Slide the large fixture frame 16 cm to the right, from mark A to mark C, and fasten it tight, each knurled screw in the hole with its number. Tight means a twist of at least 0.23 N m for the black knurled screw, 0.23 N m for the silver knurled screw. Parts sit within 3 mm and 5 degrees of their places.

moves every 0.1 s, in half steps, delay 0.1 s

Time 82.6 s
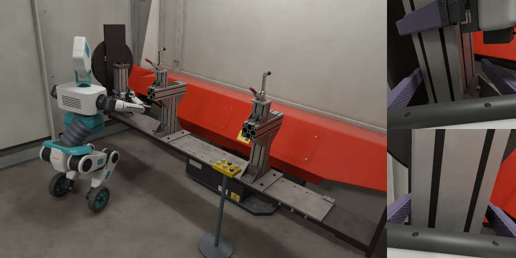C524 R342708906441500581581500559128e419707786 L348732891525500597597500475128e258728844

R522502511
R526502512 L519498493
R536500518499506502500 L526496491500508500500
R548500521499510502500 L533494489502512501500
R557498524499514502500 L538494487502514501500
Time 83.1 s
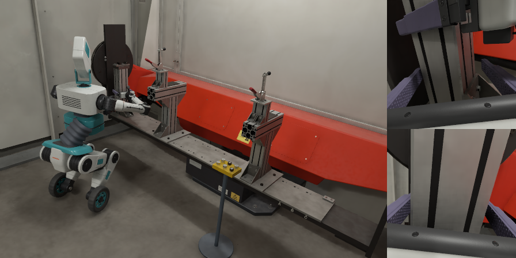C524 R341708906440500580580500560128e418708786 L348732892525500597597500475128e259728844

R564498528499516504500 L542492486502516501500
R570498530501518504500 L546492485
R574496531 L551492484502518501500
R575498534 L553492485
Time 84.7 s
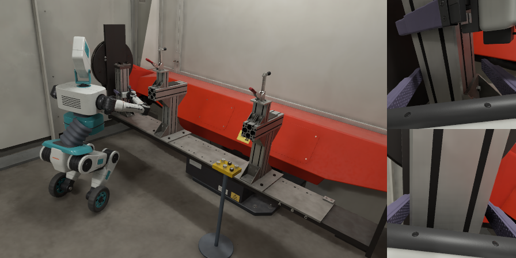C524 R344708908440500580580500560128e418709787 L350732894525500597597500475128e260728844

R580498533 L555492484
R579498535
R580498533 L554492481
R580498533 L556492482
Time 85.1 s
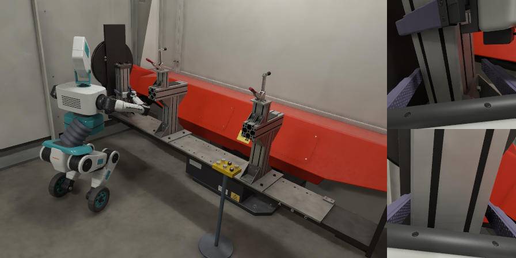C524 R345708909441500581581501559128e417709787 L351732895525500597597500475128e261728845

R580498533 L556492482502520501500
R580498533 L556492482
R582498534 L556492482
R582498534 L556492482
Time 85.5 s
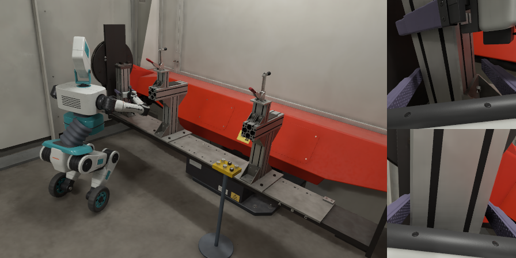C524 R346708910441500581581500559128e417709787 L352732895526500597597500474128e261727845

R584498534499520502500 L556492482
R584498534 L558492482
R584498534 L558492482
R582498534 L557492480
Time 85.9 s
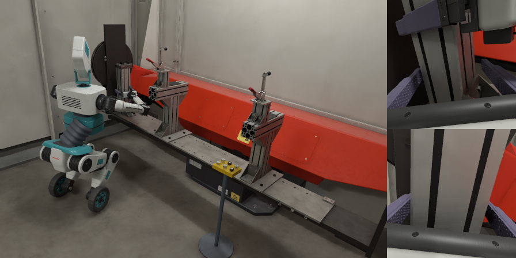C524 R347708911442500581581500558128e417709787 L353732896526499597597500474128e262727845

R582498534 L557492480502520501500
R582498534 L557492480
R584498534 L558492480502520501500
R584498534 L558492480
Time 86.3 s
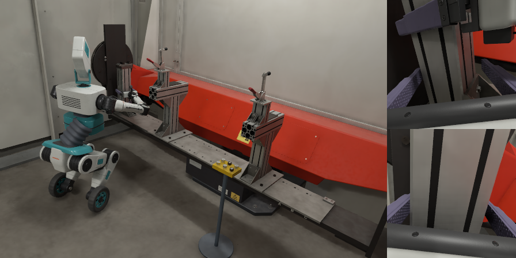C524 R348708912442500581581500558128e417709787 L354732897527499596596500473128e262727845

R584498534501520504500 L558492480
R586498533 L558492480
R586498533 L558492480
R586498535 L560492481
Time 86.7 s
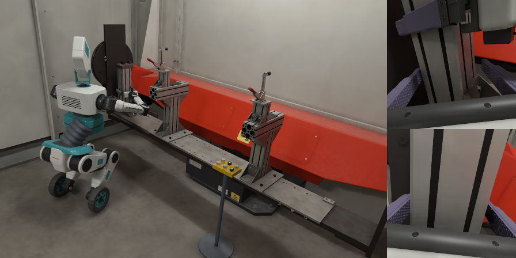C524 R349708913442500582582500558128e416710788 L355732898527499596596500473128e263727845

R586498535 L560492481502522501500e510486507
R586498533 L561492479
R586498533499520504500 L561492479
R584498532 L559492479
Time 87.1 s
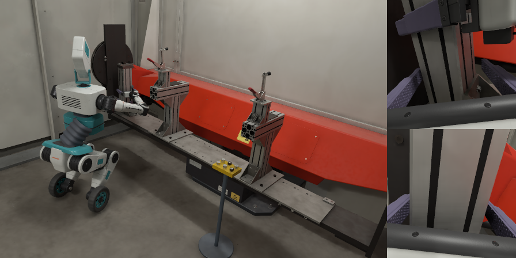C524 R350708914442500582582500558128e415710788 L356732899528499596596500472128e264725845

R583498530 L558492476
R581498529
hold
hold
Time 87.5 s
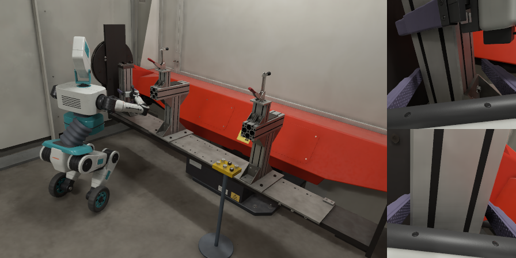C524 R351708915443500582582501557128e415709788 L357732900528499596596500472128e264725846

hold
R540500514499508502500 L526496485500510500500
R508502502500500500500 L504498499500504500500
R496502499500494500500 L501500511500510500500
R491502495498488499500e496496505 L504500520502522501500
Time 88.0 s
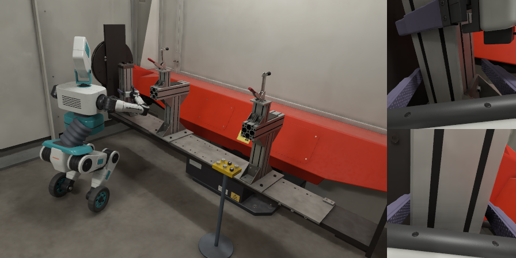C524 R351708915443500582582500557128e415709788 L357731900528500596596500472128e264725846

R483502493500482500500e493494508 L511500524502532501500
R478502489500478500500e486500512 L519500527500536500500
R478500489500476500500 L528500523500540500500
R481502486500476500500 L534500519500542500500
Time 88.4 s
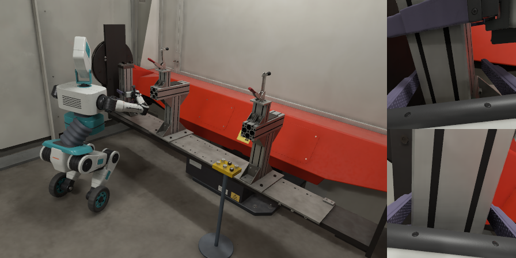C524 R348708913433500574574500567128e413709790 L360732905548499588588500452128e253721849

R484502483500478500500 L537502516500540500500
R488500484500480500500 L536500511501538498500
R491500487500482500500 L534500506500532500500
R495500488500486500500 L529500501500526500500
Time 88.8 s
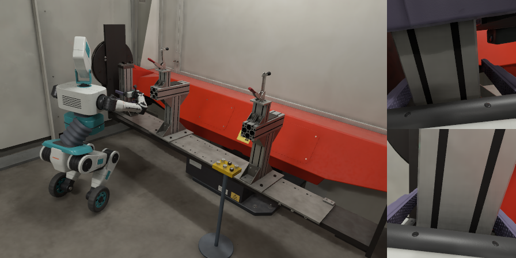C524 R344709910421500561561500579128e409708794 L367732909572498569569500428128e246716851

R498500493500492500500 L515500498500514500500
hold
L500500500
R500500500 L500500500500500500500
